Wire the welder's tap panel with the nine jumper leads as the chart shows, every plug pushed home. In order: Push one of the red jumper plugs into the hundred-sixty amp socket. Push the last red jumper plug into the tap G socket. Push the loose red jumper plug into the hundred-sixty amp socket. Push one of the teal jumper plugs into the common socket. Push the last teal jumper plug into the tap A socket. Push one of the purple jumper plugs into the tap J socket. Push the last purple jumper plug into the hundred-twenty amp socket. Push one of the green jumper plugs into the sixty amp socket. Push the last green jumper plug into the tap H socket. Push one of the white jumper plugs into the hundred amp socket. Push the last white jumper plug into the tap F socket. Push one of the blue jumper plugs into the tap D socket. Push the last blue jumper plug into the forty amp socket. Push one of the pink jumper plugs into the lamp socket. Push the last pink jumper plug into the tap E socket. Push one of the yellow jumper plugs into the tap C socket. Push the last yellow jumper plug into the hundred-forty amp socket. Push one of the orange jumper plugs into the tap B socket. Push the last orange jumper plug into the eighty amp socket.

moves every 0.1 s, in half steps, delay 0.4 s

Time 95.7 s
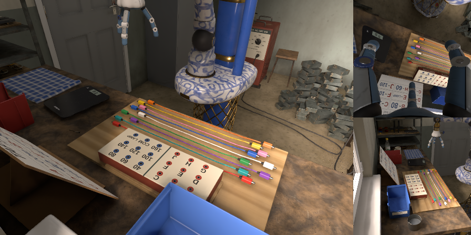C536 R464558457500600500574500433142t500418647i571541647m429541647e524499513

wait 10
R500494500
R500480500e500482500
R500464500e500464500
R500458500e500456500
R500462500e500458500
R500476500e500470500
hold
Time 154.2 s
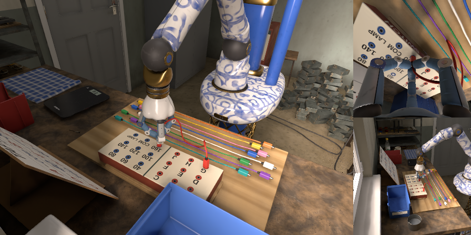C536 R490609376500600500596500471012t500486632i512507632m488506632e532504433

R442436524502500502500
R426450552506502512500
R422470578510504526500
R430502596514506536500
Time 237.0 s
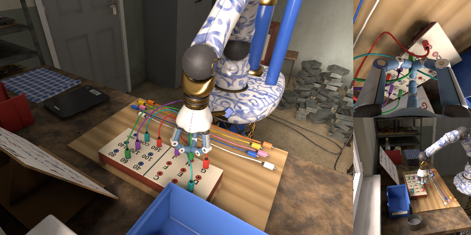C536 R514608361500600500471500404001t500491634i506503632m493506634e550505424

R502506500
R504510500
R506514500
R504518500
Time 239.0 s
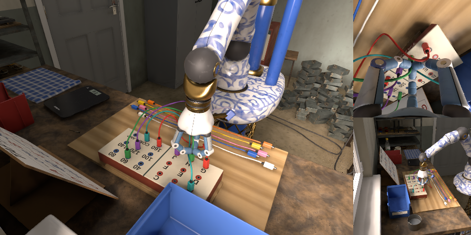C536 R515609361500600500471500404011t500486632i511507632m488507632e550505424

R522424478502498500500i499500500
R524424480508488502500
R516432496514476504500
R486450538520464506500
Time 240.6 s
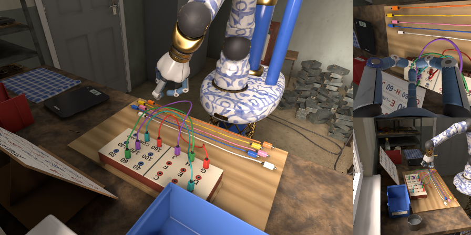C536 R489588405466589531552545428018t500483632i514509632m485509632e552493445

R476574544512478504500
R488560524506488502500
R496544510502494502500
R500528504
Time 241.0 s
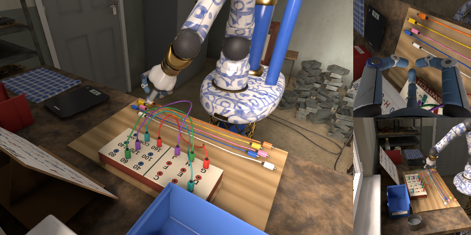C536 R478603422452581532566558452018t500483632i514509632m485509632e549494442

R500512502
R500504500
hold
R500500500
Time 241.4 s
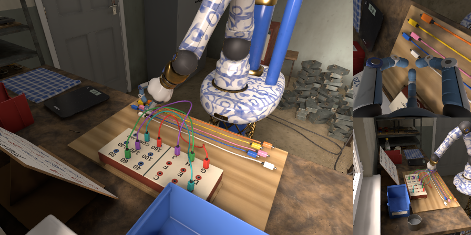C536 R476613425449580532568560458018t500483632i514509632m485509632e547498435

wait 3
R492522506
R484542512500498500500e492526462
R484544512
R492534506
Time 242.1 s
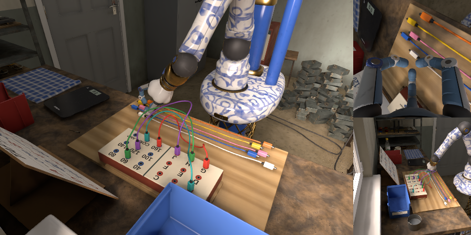C536 R476614425449580532568560458018t500483632i514509632m485509632e547498435

R496526504
R498518502
R500512500
R500508500
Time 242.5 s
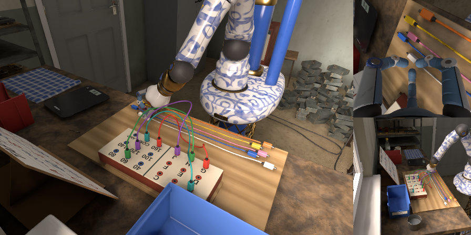C536 R473622427449580531568560459018t500483632i514509632m485509632e545504427

Ri501500501
R500504500i501501501
hold
hold
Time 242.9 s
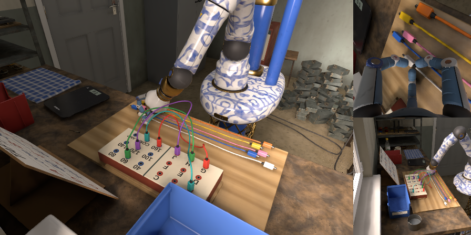C536 R473625427449580531568560459017t500483632i514508632m485508632e544506425

Rt500502501i498501502m502500501
Rt500505500i496499501m504499500
Rt500505500
Rt500505500i495499500m505499500
Rt500499500i495498500m505499500
Rt500499500i499501500m504498500
Rt500502499i496499498m503499498
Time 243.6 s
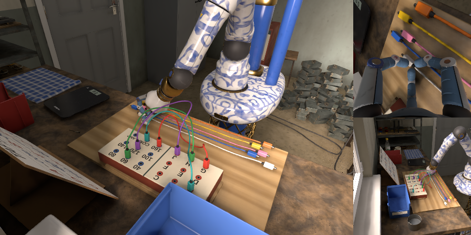C536 R474626427449580531568560458013t500486633i513506633m487506633e545506425

Rt500505498i494498496m504498497
hold
Rm504498497
hold
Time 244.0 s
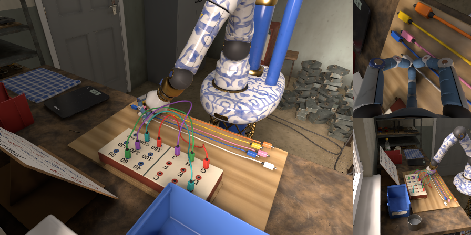C536 R474626427449580531568560459009t500486633i511505633m490505633e545506425

hold
R498494500
R498482500
R500462498500498498500t500502499m505497496
R502442492498498496500t500502499i494498496m506497496
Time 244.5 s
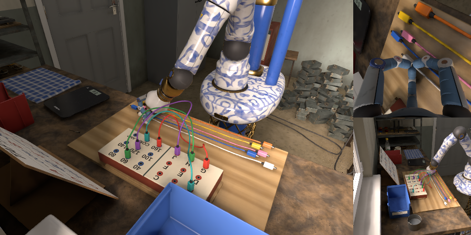C536 R474626427448580531568560459006t500489631i510505632m491505632e545506425

R506424478496496492500t500502499i493498496m507497496
R510410462494494486500t500503499i493497496
R512400448492492480500i492497495m508497495
R514396436490490476500t500503498i491497494m509497494
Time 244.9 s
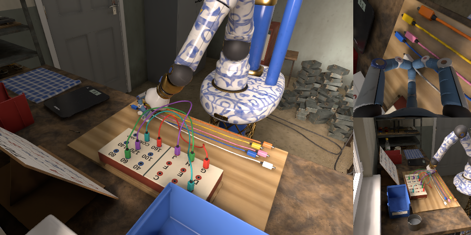C536 R473619427449580531569559459003t500491630i509504632m491504632e545500433

R520404422488488474500t500504498i490496493m510496493
R524420408488488474500
R526444392488488474500
R528466382488488474500t500504498
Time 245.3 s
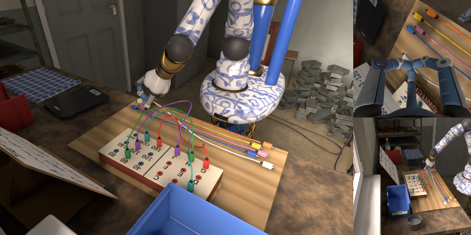C536 R476599417457587524577549460002t500493630i509503632m491504632e548492449

R530484378488488474500i489496493
R530498380488488474500
R526526388486490468500
R522554402484492464500
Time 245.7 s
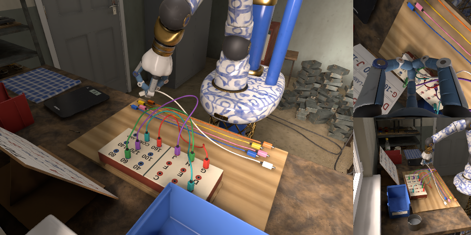C536 R482584396473595513588530464002t500493630i509503632m491504632e545494446

R510576440484494464500
R502584476486498468500
R498570494490500476500
R500550500494500482500
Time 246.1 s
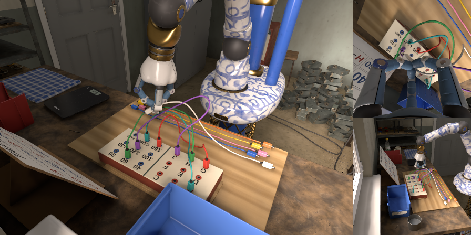C536 R489586371494600503595507469001t500493630i509503633m491504632e536503433

R500530500496500490500
R498512500496500496500t500502499i492497495m508497495
R500504500
hold
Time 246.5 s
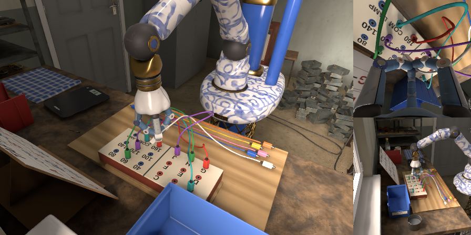C536 R491602366515599496595485471001t500493630i509503633m491504632e526510429

hold
hold
hold
R502508504504500510500
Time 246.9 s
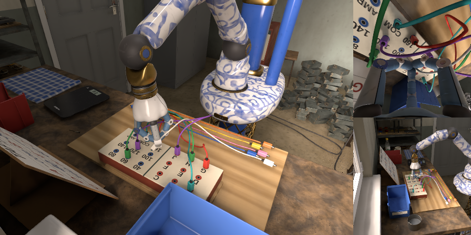C536 R491605366518598494594481472001t500493630i509503633m491504632e525511429

R502516508508500516500
R502518502506500512500t500503498i491497494
R500516494t500503499i492497495
R500514492
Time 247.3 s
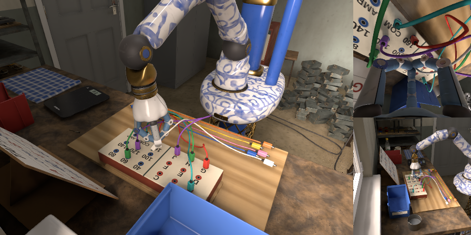C536 R491605366517598495594482472001t500493630i509503633m491504632e526511429

R500510492
R496504498500500504500
R490498502502500506500t500503498i490496493m509496493
R486496504502500506500t500504498m510495493
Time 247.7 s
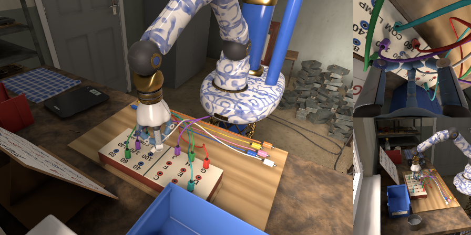C536 R491609366510599498595490471001t500493631i509503633m491504633e527511427

R484498504502500506500t500505497i488495492m511494492
R482498506502500508500
R482500506502500508500
R482502504500500506500
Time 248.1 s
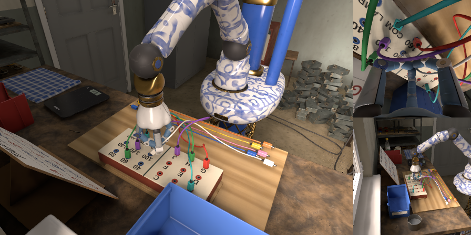C536 R490609365507600499596493471001t500494631i509504633m491504633e528511427

R484504504500500506500m512494492
R488504504i488494492
R494506504502500502500
R496504502
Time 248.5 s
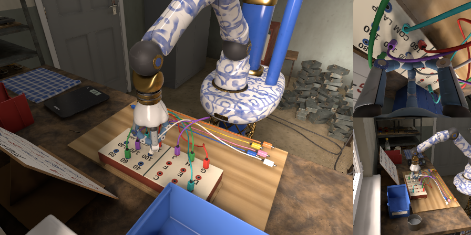C536 R487608366503600500596497471001t500494631i509504633m491504633e528511427

hold
hold
R498508502
R498512502
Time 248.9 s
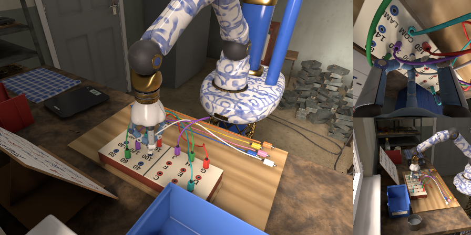C536 R485608367500600500596500472001t500494631i509503633m491504633e528511427

R498516500e504504490
R498520500e504506490
R500522500
R498520500
R498518502
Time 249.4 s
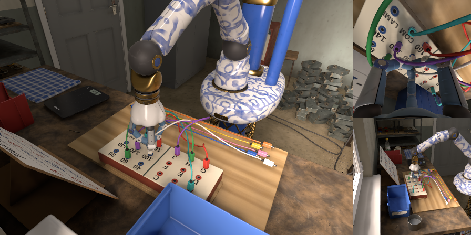C536 R485608367500600500596500472001t500494631i509503633m491504633e529511426

hold
hold
hold
R498508502t500505497i489495492m511495493
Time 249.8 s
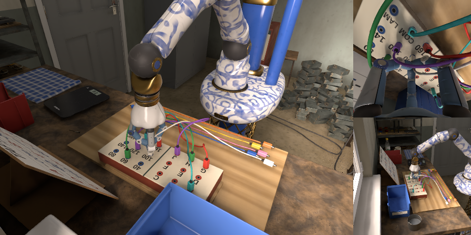C536 R485609367500600500596500472002t500493631i509503633m491503632e529512425

R498500502t500500499i494498495m506498496
R498496502t500494501i501503499m498503499
Rt500490502i505505500m495505500
R500492500i506506500m494505500
R500486500t500493501
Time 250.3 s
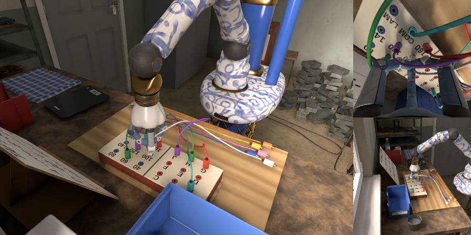C536 R485609367500600500596500472001t500493631i509503633m491503633e529511426

R500470500t500496500i502502500m498501500
R496452502i501500500
R480432508500502500500t500501500
R472420512500506500500i500499500
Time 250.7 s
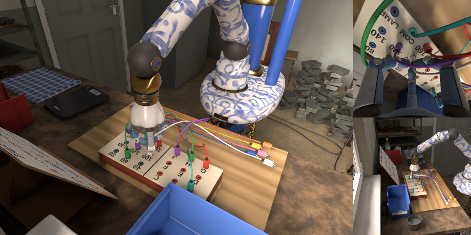C536 R485608367500600500596500472015t500484633i513508632m487508632e529511426

R516422510500520500500
R574432504500538500500
R612450498500546500500
R624468496500550500500
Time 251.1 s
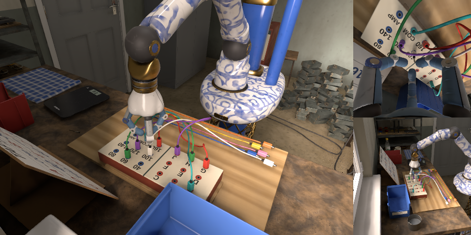C536 R481594368500600500595500470018t500483633i515508633m485508632e530508430

R630480496502550498500
R634488496502550498500
R634498494500550498500
R632508494500550498500
